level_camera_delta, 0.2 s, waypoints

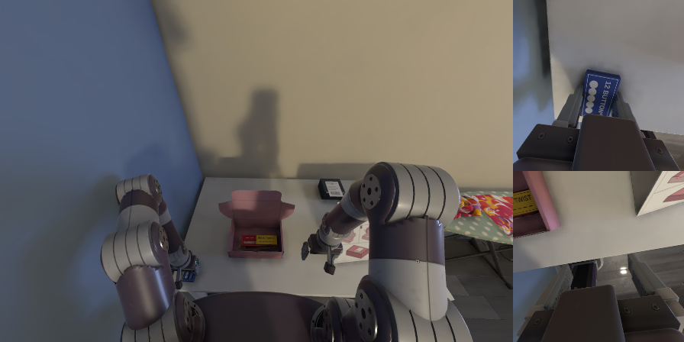R 226 679 262, 0 100 0, 100 0 -2, 94. L -290 857 266, 0 100 1, 100 1 -5, 49. Base. Camera 1650, 0 69 73, 100 0 0

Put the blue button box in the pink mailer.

R500500500 L500499500500500500494 B500500500
